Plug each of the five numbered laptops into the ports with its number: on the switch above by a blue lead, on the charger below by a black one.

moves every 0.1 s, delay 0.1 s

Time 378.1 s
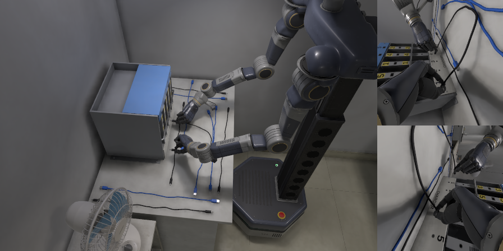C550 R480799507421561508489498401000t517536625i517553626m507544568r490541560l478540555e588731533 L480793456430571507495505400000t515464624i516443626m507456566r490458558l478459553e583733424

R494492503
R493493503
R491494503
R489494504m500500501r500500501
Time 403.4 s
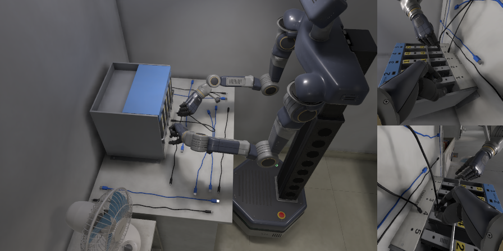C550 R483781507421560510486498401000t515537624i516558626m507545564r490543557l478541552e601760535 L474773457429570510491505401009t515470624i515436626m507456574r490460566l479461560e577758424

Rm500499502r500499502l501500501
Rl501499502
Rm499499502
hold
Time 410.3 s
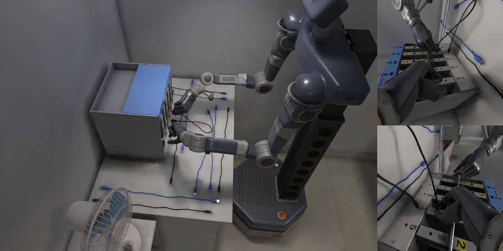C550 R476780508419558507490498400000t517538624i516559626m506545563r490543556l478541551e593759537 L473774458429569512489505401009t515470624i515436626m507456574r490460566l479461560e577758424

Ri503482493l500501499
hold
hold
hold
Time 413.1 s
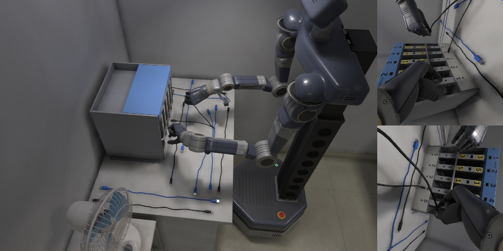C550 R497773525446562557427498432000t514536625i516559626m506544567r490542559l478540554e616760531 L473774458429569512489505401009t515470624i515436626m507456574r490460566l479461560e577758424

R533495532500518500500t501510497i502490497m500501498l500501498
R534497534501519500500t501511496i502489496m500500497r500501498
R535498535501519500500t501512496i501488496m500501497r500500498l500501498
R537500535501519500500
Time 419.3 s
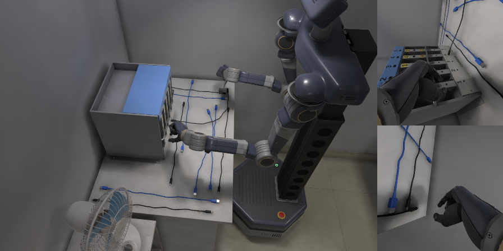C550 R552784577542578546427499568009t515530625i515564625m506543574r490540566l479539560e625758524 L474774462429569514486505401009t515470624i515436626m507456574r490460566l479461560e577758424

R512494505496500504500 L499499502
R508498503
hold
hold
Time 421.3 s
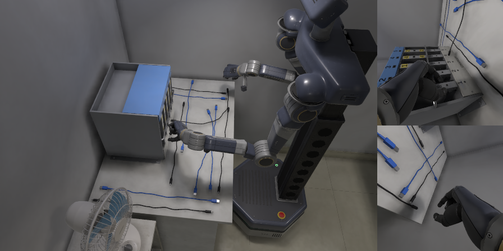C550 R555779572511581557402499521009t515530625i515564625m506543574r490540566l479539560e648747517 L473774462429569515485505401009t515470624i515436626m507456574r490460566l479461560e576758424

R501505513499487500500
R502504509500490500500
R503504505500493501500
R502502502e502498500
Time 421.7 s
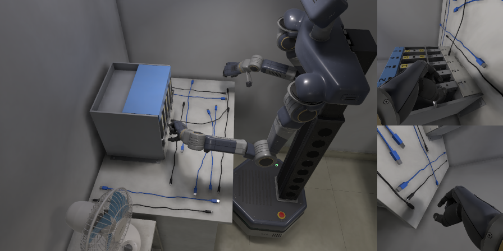C550 R555781578500582557400498503009t515530625i515564625m506543574r490540566l479539560e651746520 L473774462429569515485505401009t515470624i515436626m507456574r490460566l479461560e576758424

R501500501
R501500500500500500500
hold
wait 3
Re501500504
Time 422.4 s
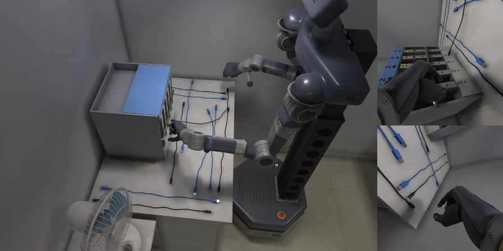C550 R555782578499582557400498502009t515530625i515564625m506543574r490540566l479539560e652745520 L473774462429569515485505401009t515470624i515436626m507456574r490460566l479461560e576758424

Re504499512
Re506497517
Re507496519
Re506496519
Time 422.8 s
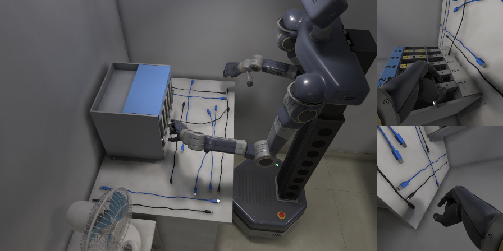C550 R555782578499582557400498502009t515530625i515564625m506543574r490540566l479539560e654745524 L473774462429569515485505401009t515470624i515436626m507456574r490460566l479461560e576758424

R501506498503500500500e505496511
R501518496509500500500
R501528493513500500500
R501531491515499500500
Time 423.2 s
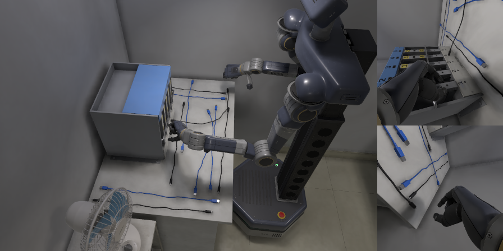C550 R555786578500578562400498502009t515530625i515564625m506543574r490540566l479539560e656743528 L473774462429569515485505401009t515470624i515436626m507456574r490460566l479461560e576758424

R500531491515499500500e492501470
R500531492513499500500e490503477
R500528494510498500500e492504489
R501522497506499500500
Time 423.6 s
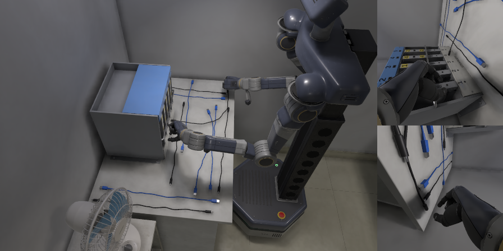C550 R555799574499563577400498500009t515530625i515564625m506543574r490540566l479539560e653744515 L473774462429569515485505401009t515470624i515436626m507456574r490460566l479461560e576758424

R501516499
R501512500
R501508500
hold
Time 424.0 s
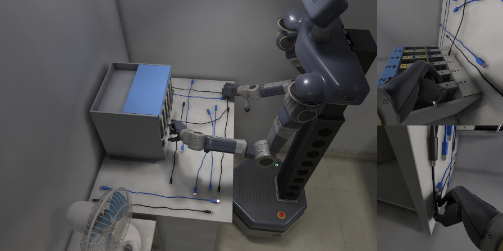C550 R555807573499559581400498499009t515530625i515564625m506543574r490540566l479539560e651745515 L473774462429569515485505401009t515470624i515436626m507456574r490460566l479461560e576758424

Rt501500500
R501502500500499500500t501504500i500498501
Rt501506500i500497501
Ri501496500
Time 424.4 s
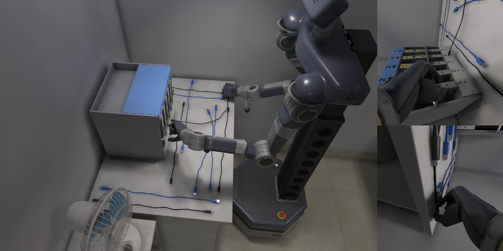C550 R555808574498559581400498499008t514530625i515563625m506543574r490540566l479539560e651745515 L473774462429569515485505401009t515470624i515436626m507456574r490460566l479461560e576758424

Rt501506500i501492500
Rt501506500
Rt501506499i501491499
Rt501503499i501493498
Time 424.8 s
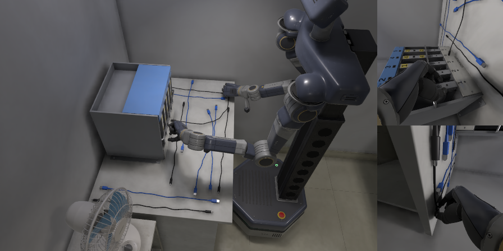C550 R554808574497559581400497499001t514536625i515561627m506543574r490540566l479539560e651745516 L473774462429569515485505401009t515470624i515436626m507456574r490460566l479461560e576758424

Rt501507497i502489496m500500499r500501498l500500499
Rt502511496i503485495m501500497r500500497l501500497
Rt502513496i503485495
Rm500500497r500500497l501501497
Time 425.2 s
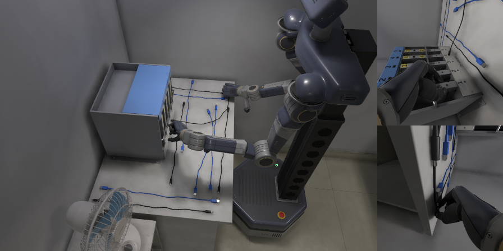C550 R554808574497559581400497499000t514537624i516559626m506544572r490540564l479539558e651745516 L473774462429569515485505401009t515470624i515436626m507456574r490460566l479461560e576758424

Rm500500497r500500497
R502501500m500500497l500500498
R502498500m500500497r500500497l500500498
R503495499
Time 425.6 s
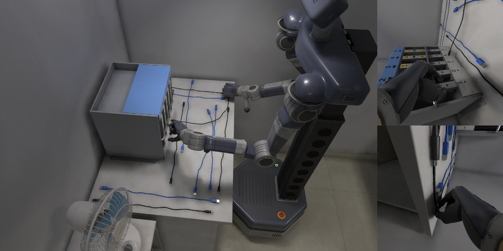C550 R554808574497559581400497499000t514537624i516559626m507544569r490540561l479540555e651745516 L473774462429569515485505401009t515470624i515436626m507456574r490460566l479461560e576758424

R502489500t501510497i501487496m500500497r500501497l500501498
R501484500t501507498i500491497m500500497l500501498
R501488500t501506498i500492498m500501498r500501499
Rr500502500
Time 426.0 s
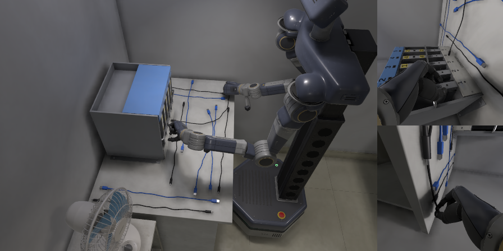C550 R555803573498559581400498499000t515537625i516558626m507544566r490541558l478541553e652744515 L473774462429569515485505401009t515470624i515436626m507456574r490460566l479461560e576758424

Rm500500501r500501501l501500501
hold
R500499499
R494493494500498500500
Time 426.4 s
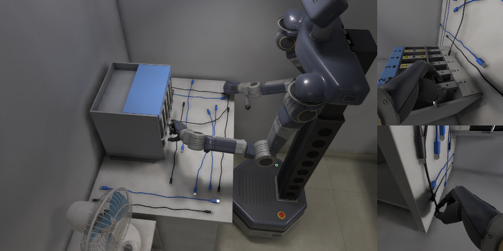C550 R555802574498559581400498499000t515536625i516559627m507544566r490542559l479541553e652744514 L473774462429569515485505401009t515470624i515436626m507456574r490460566l479461560e576758424

R486485488500495500500
R477479481500490500500
R470476474500487500500
R467478469500485500500
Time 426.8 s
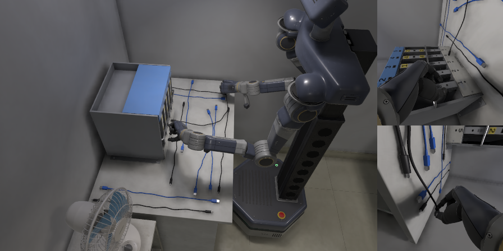C550 R546795567489559580401498488000t515536625i516559627m507544566r490542559l479541553e652745517 L473774462429569515485505401009t515470624i515436626m507456574r490460566l479461560e576758424

R466481467499483500500
R466485467498483500500
R465487467498482500500m500500501
R465488466498482499500
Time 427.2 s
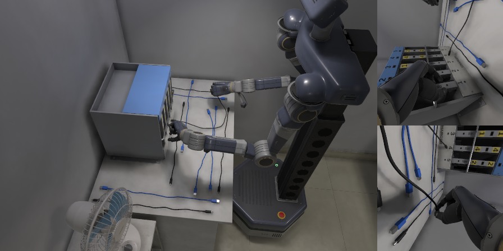C550 R530788552470560574407498463000t515536625i516558627m507544566r490542559l479541553e648749526 L473774462429569515485505401009t515470624i515436626m507456574r490460566l479461560e576758424

R465489466498482499500t501508498i502491497
R465490466499482500500t501509497i502490496m500500499r500500499
R466490466499482500500t501511497i502489496m500500498r500501498l500500499
R467491468499481499500t501512496i502489496m500500497
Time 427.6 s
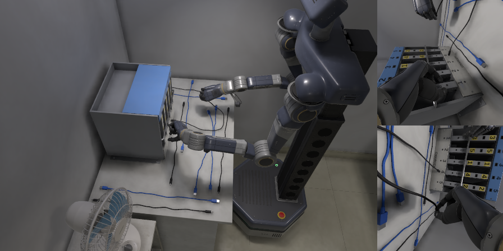C550 R513783536451562562421498439000t515536625i516558626m507544566r490542559l479541553e635755533 L473774462429569515485505401009t515470624i515436626m507456574r490460566l479461560e576758424

R469491470499481499500t501513496i502487496m500501498r499501498l500501498
R472493472499482500500m500501498
R474494473500482501500
R477496475500481501500
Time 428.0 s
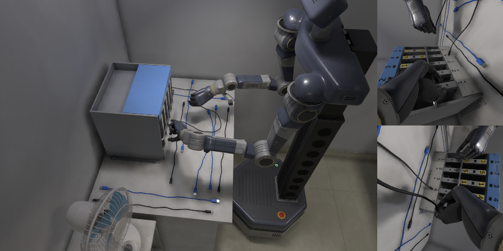C550 R498780523437563545441498419000t515537624i516558626m507545563r490543557l478542551e621759533 L473774462429569515485505401009t515470624i515436626m507456574r490460566l479461560e576758424

R479498478500481501500
R481500482500481501500
R484501484501481501500
R487502487501483502500
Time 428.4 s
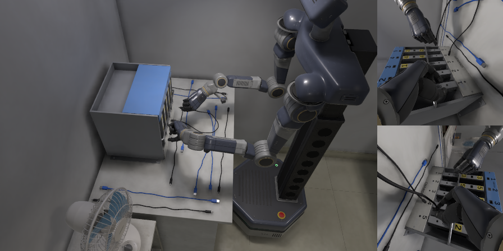C550 R487780512425562523470499405000t515537625i516558626m507545563r490543556l478542551e606761529 L473774462429569515485505401009t515470624i515436626m507456574r490460566l479461560e576758424

R489502490500486502500t502512496
R492502493500489501500t502510497i501489496
R495501496500492501500t501507498i500493498
R498500498m500499502r500500501l500499501
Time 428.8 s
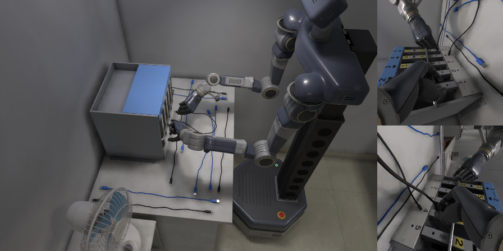C550 R483780508421560511486498401000t515537625i516558626m507545563r490543556l478542551e601760529 L473774462429569515485505401009t515470624i515436626m507456574r490460566l479461560e576758424

Rr500499502l501499502
Rt501506498m500499503
hold
R501500500
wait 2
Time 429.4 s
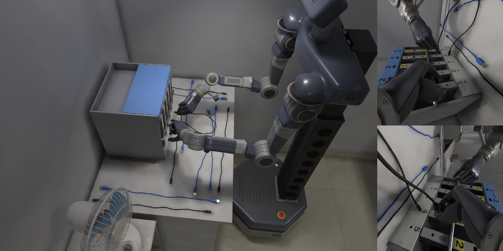C550 R482781508421560509487498401000t515536624i516558626m507544566r490542558l479541553e599760528 L473774462429569515485505401009t515470624i515436626m507456574r490460566l479461560e576758424

R495498501500500499500
R490497502500500498500t501509498i502491497
R493498502m500500499
Rt501509497r500500499l500500499
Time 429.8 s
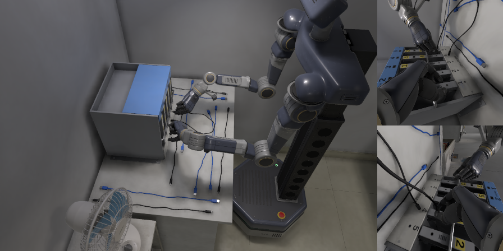C550 R479780508422562509487498401000t515536625i516558626m507544566r490542558l479541553e596760528 L473774462429569515485505401009t515470624i515436626m507456574r490460566l479461560e576758424

Ri501491497m500501498r500501499
Rt501509497
hold
hold
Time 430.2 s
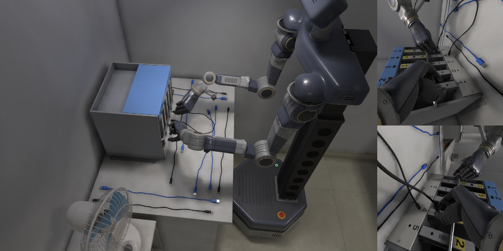C550 R480780508422562509487499401000t515536624i516558626m507545564r490543558l478541552e596760528 L473774462429569515485505401009t515470624i515436626m507456574r490460566l479461560e576758424

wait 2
R500499500
R499499500
R498499500
R498499500
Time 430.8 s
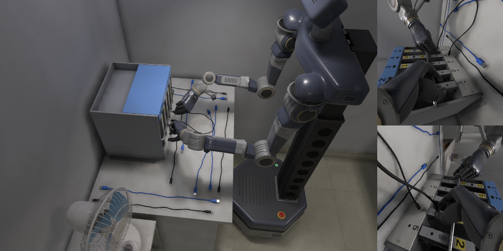C550 R479780508422562509487499401000t515536624i516558626m507545564r490543558l478541552e595760528 L473774462429569515485505401009t515470624i515436626m507456574r490460566l479461560e576758424

R498499500
R498499501
R497499501500501500500
R496499500500502500500t501511497i502489497m500500499r500500499
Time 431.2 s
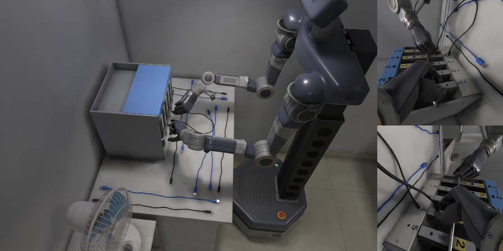C550 R478780508422562509487499401000t515536624i516558626m507545564r490543558l478541552e594759528 L473774462429569515485505401009t515470624i515436626m507456574r490460566l479461560e576758424

R496499500t501513496i502488496l500501499
R495499500t500514495i502486495
R493499501t500516495i502484494m500500499r500501499
R493499502500499501500t500517494i503483494
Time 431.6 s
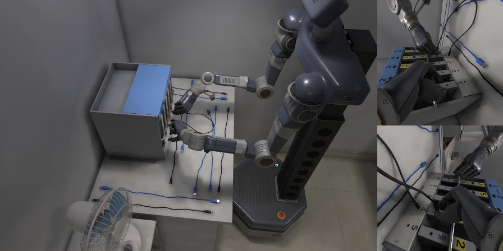C550 R477780508422562510486499401000t516537624i516558626m507545564r490542557l478542551e593759528 L474774462429569515485505401009t515470624i515436626m507456574r490460566l479461560e576758424

Rt499517494i503482493
hold
R495499502
hold
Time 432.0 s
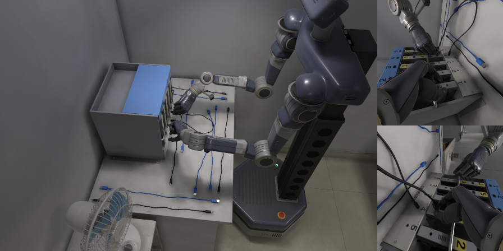C550 R477780508422562509487499401000t518537624i517558626m507545563r490543556l478542551e592759528 L474774462429569515485505401009t515470624i515436626m507456574r490460566l479461560e576758424

hold
R500499501
R504499499t498513496i501486495
Rt500504499i501495499
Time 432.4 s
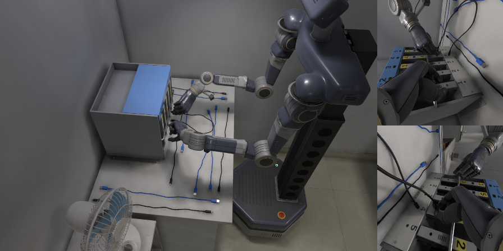C550 R477780508422562509487499401000t517537624i517558626m507545563r490543556l478542551e593759528 L474774462429569515485505401009t515470624i515436626m507456574r490460566l479461560e576758424

R503499499t502500500i501501500
Rt502498500i501502500
Rt501497499i500503499
Rt500496500i499504500
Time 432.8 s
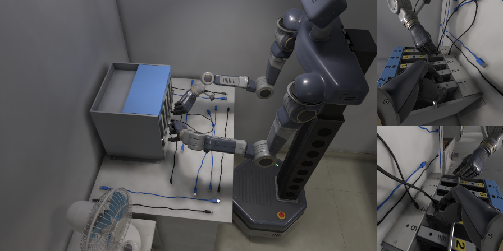C550 R477780508422561510487499401002t517535625i517559626m507545563r490543556l478542551e594759528 L473774462429569515485505401009t515470624i515436626m507456574r490460566l479461560e576758424

R501500500t499495500i499505500m500499505r500498503l501498502
Rt498497500i499503500m500499504r500499503l500499503
Ri499501499m500499507r500498506l501498505
Rr500499504l500499503
